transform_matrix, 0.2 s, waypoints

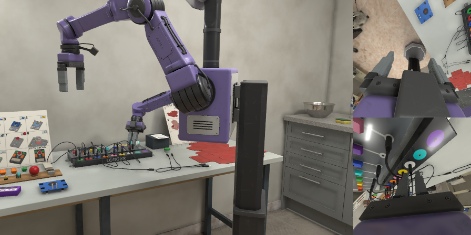R 551 -418 86, -1 55 -84, -100 1 1, 19. L 538 150 428, 0 0 -100, 0 -100 0, 94. Base. Camera -127 1146 503, 26 -95 -16, -97 -26 1
right matrix: -0.013 -1.000 -0.006 0.551 -0.837 0.008 0.548 -0.418 -0.548 0.013 -0.837 0.086; gripper: 0.019
left matrix: 1.000 0.000 -0.002 0.538 0.000 -1.000 0.001 0.150 -0.002 -0.001 -1.000 0.428; gripper: 0.094
base: 0.000 0.000 0.000

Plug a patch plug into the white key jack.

right matrix: -0.143 -0.986 0.081 0.530 -0.829 0.164 0.535 -0.393 -0.541 0.009 -0.841 0.124
left matrix: 1.000 0.000 0.000 0.537 0.000 -1.000 0.001 0.151 0.000 -0.001 -1.000 0.429
